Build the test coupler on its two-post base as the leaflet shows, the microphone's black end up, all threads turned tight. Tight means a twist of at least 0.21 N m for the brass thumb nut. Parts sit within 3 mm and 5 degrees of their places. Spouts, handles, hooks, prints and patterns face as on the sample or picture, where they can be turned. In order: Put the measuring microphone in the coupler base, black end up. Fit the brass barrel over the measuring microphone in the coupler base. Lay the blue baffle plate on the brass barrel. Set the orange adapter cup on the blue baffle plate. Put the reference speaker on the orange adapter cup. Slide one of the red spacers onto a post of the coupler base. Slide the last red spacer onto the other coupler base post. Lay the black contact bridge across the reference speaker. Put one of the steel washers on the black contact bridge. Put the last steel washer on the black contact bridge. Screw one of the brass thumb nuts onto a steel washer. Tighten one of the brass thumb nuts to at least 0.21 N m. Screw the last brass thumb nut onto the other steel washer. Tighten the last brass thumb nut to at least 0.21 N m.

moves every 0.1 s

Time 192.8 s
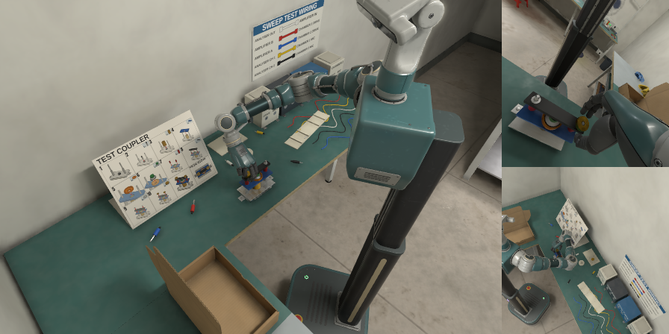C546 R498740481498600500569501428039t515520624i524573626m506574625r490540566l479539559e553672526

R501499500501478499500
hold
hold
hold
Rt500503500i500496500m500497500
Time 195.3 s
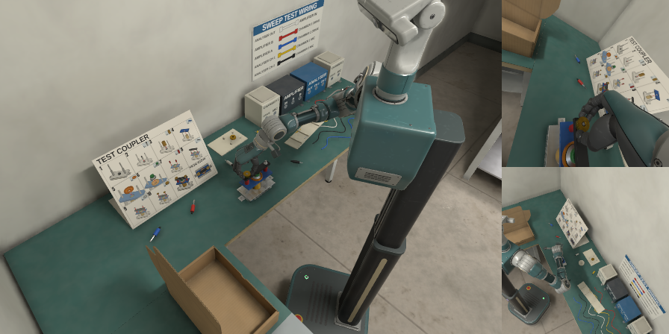C546 R498740481500600500401500488020t514528624i524563625m506563625r490541558l479540552e595690525

R500499498501555501500r499501499l500501499
R500499498500556500500
R500499498500556500500
R500499498501555500500r500501499l500501499
R500499498501555500500e472519440
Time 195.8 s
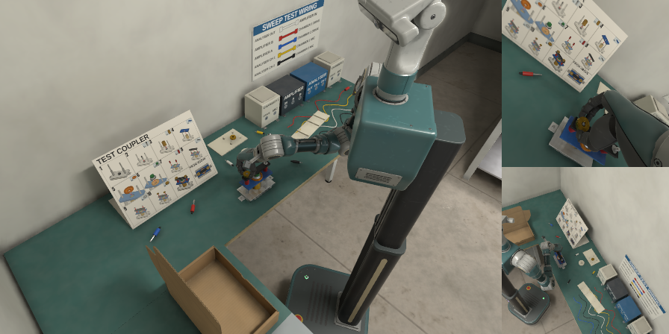C546 R499740482499600499436500577020t514528624i524563625m506563625r490542556l478542551e593710494

R499499498501552500500e467510451
R499499498501546499500
R500499498500533499500
R500498498500517500500
hold
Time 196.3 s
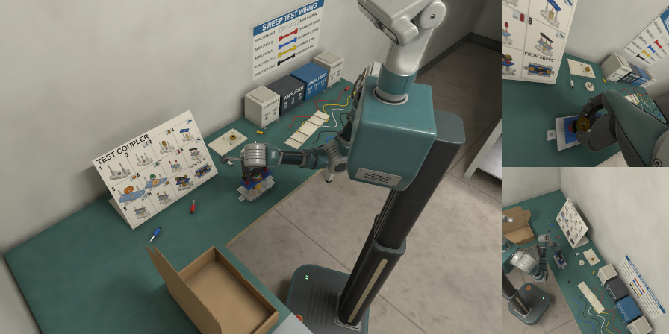C546 R499740482499600500490500599020t514528624i524563625m506563625r490542556l478542551e581713475

Rt506522493r500501500
hold
R499499498t503513497i499493498m500495498
Rt499501500i500499500m500499500r500499500
R499499498500498500500t499499500i500501500m500501500
